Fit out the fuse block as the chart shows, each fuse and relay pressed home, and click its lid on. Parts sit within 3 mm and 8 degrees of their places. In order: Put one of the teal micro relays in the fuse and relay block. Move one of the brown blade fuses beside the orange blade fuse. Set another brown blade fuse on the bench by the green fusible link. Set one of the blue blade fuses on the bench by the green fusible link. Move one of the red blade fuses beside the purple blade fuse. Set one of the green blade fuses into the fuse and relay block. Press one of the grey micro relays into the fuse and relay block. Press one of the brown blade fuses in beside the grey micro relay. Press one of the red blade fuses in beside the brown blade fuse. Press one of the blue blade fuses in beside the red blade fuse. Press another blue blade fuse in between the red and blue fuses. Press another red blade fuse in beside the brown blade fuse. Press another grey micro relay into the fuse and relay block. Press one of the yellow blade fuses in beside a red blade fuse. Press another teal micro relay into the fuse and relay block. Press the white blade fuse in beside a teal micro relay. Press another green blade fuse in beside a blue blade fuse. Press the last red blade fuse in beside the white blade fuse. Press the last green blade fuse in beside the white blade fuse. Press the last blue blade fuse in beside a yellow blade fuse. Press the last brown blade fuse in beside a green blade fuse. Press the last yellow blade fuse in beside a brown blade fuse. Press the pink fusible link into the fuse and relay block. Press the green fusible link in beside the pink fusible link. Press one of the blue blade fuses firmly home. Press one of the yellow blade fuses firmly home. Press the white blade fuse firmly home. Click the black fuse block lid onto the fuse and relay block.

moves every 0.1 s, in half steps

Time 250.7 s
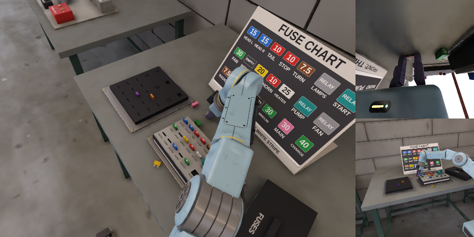C551 R531650370470591527432500426018e516605280

hold
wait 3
R500480498
R498454496500498496500
R484428488499484476500
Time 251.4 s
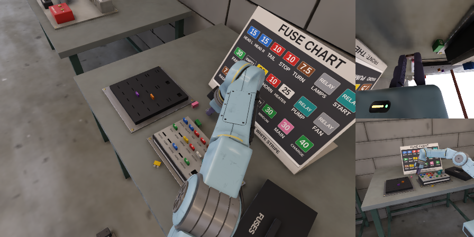C551 R530645370471592527433500426018e515604280

R471420475496470454500
R460428467495464440500
R455448463494460432500
R451464462493458430500
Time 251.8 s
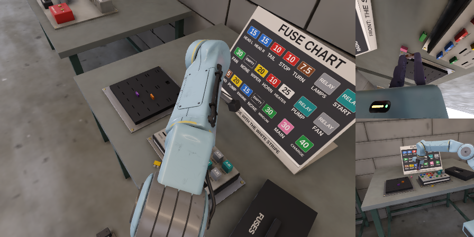C551 R521630363510597521464523410018e500588274

R451474460493458430500
R451482460493458430500
R449488460493458430500
R449494460496458432500
